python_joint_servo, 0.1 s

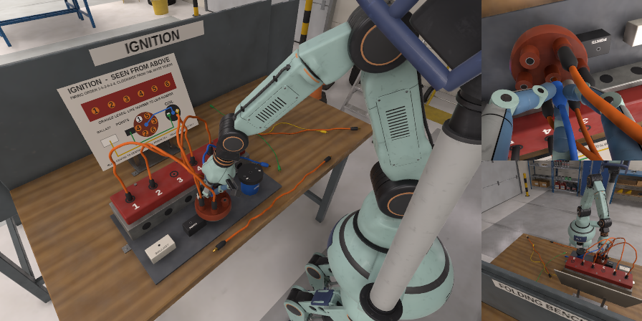R joints -27 13 120 -13 23 -2, 421 207 980, 28 11 -95, 73 62 29, 11, tips 0 -16 146, 9 5 146, -12 6 148. Torso joints 275. Base. Camera 31 580 1621, 43 -58 -69, -80 -60 1
arm.servo_j([-0.466, 0.229, 2.087, -0.231, 0.405, -0.036])
arm.gripper.move(0.011)
arm.move_thumb(0.000, -0.016, 0.146)
arm.move_index(0.009, 0.005, 0.146)
arm.move_middle(-0.012, 0.006, 0.148)
torso.move(0.275)
base.move(0.000, 0.000, 0.000)

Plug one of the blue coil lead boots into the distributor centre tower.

arm.servo_j([-0.465, 0.238, 2.082, -0.228, 0.408, -0.039])
arm.gripper.move(0.000)
arm.move_thumb(0.001, -0.001, 0.139)
arm.move_index(-0.010, -0.006, 0.133)
arm.move_middle(0.010, -0.006, 0.133)
